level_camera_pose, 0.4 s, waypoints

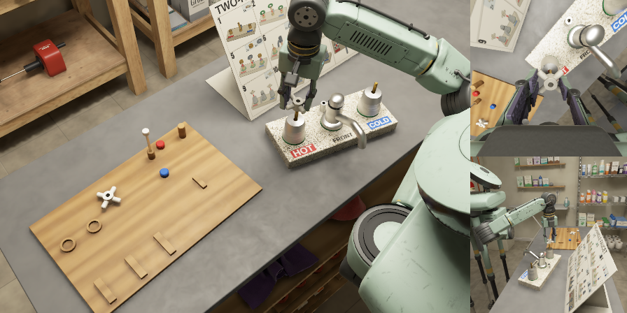R 124 786 740, 0 100 0, 93 0 -37, 38. Base. Camera 943, -1 80 60, 100 1 0
R531697435500600500593500463038 B500500500

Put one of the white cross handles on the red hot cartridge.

R531698435500600500592500461028
